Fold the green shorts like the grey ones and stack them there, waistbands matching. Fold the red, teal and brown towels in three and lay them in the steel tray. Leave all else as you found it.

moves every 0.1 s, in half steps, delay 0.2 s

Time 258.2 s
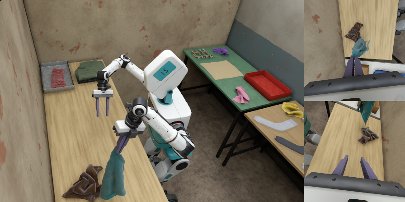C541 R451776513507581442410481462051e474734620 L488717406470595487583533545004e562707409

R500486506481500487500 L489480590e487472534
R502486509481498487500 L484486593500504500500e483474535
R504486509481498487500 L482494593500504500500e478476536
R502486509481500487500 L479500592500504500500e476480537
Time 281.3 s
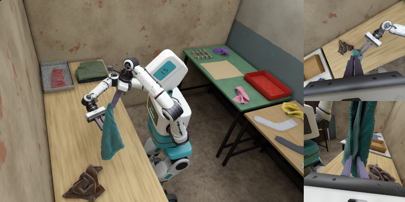C541 R467775476562534429425500434019e460756590 L473714473469594486493512599003e549687445

hold
hold
hold
R502500499500500500491
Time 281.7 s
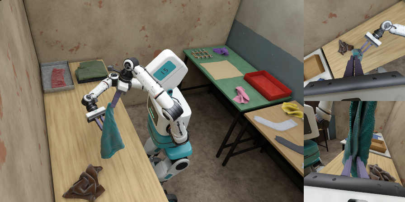C541 R467775476562534429425500434019e460756590 L473714473469594486493512599003e549687445

R506500500500500500491
R506500501500500500491
R504500501500500500495
R504500501
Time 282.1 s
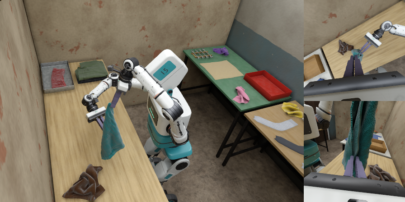C541 R468775476562534429425500434009e460756590 L473714473469594486493512599003e549687445

hold
hold
hold
hold
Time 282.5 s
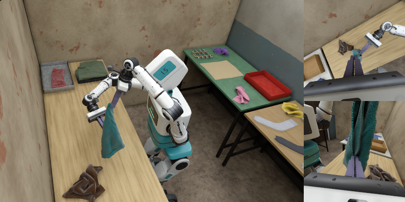C541 R469775476562534429425500434003e460756591 L473714473469594486493512599003e549687445

hold
R500500500500500500490
hold
hold
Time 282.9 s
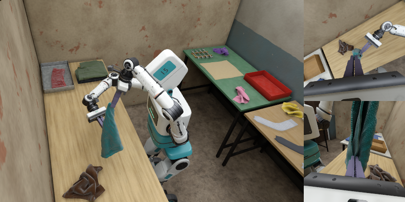C541 R469775476562534429425500434003e460756591 L473714473469594486493512599003e549687445

hold
hold
hold
hold
